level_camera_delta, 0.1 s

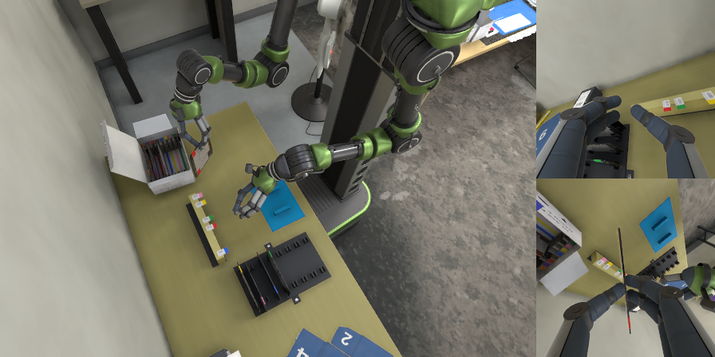R -210 913 592, 24 84 -49, 95 -31 -6, 0, tips 0 -8 144, 12 7 146, -12 7 146. L -84 967 395, -65 36 -67, -44 55 71, 13, tips 0 15 145, 12 -14 147, -12 -14 147. Base. Camera 1963, 0 89 46, 100 0 0

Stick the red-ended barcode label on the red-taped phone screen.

R491496505499495481500t500515493i500489495m500487494 L496522503478510493501t500500500i500500500m500500500 B500500500
